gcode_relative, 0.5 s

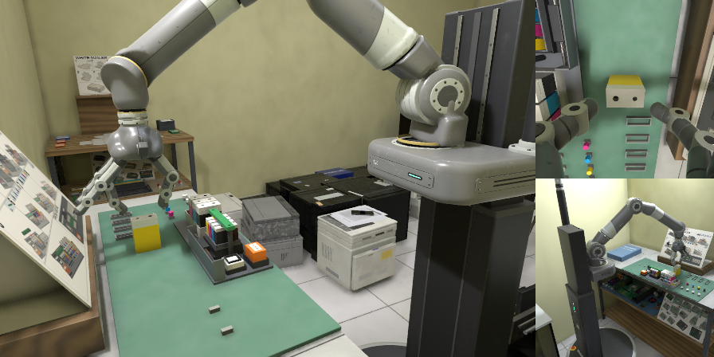R 673 -191 124, 2 0 -100, 99 10 2, 65, tips 0 -45 175, 30 125 157, 0 43 178, -30 125 157. Camera 650 628 394, -31 -91 -28, -94 33 -3

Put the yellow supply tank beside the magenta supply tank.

G91 G1 X1.1 Y-0.1 Z-2.1 A-0.1 B0.4 C1.2 S66.1
